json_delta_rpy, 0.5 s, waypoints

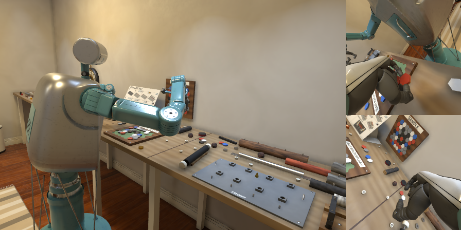R 582 -221 189, 4 2 -100, 88 48 4, 23, tips 17 21 106, 16 73 107, 6 44 74. L 357 284 81, -1 -4 -100, 24 97 -4, 16, tips 17 -25 107, 18 -67 108, 7 -45 62. Base. Camera -157 -1073 446, 60 76 -22, 79 -61 5

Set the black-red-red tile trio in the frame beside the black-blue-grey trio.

{"right": {"position": {"x": 0.1, "y": -0.4, "z": -0.3}, "rotation": {"roll": 0.1, "pitch": 0.0, "yaw": 0.0}, "thumb": {"thumb_x": -0.1, "thumb_y": -0.3, "thumb_z": 0.4}, "index": {"index_x": -0.1, "index_y": 0.0, "index_z": -0.1}, "middle": {"middle_x": 0.0, "middle_y": 0.1, "middle_z": -0.2}}, "left": {"position": {"x": 20.7, "y": -184.3, "z": -12.5}, "rotation": {"roll": -0.1, "pitch": 0.0, "yaw": -33.4}, "grip": 0.00, "thumb": {"thumb_x": 0.7, "thumb_y": -10.3, "thumb_z": -3.8}, "index": {"index_x": 1.3, "index_y": 9.9, "index_z": -4.0}, "middle": {"middle_x": 0.0, "middle_y": 0.0, "middle_z": -0.1}}, "base": {"forward": 0.0, "left": -0.2, "turn_left": 0.0}}
